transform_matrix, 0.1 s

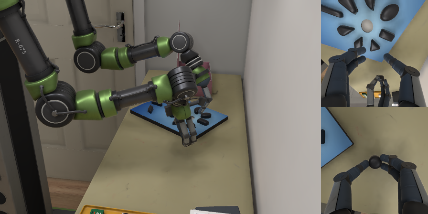R 520 -8 859, 19 5 -98, 47 -88 5, 24, tips 0 -20 145, 12 21 146, -12 20 147. L 529 155 885, -7 -15 -99, 96 -29 -2, 40, tips 0 30 146, 12 -27 146, -12 -28 147. Base. Camera 599 -1012 1487, -14 88 -46, 99 16 0
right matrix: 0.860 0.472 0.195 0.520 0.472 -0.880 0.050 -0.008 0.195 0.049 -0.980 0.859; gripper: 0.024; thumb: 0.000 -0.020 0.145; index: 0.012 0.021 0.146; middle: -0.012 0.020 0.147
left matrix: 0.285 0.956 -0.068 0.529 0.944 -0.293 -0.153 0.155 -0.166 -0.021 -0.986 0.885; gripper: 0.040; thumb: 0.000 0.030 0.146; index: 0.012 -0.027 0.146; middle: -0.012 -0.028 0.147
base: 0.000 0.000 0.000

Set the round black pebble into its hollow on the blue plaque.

right matrix: 0.821 0.527 0.220 0.519 0.523 -0.848 0.082 0.044 0.230 0.048 -0.972 0.879; gripper: 0.009; thumb: 0.000 -0.015 0.143; index: 0.012 0.015 0.145; middle: -0.012 0.014 0.145
left matrix: 0.291 0.956 0.040 0.538 0.953 -0.286 -0.105 0.197 -0.089 0.068 -0.994 0.937
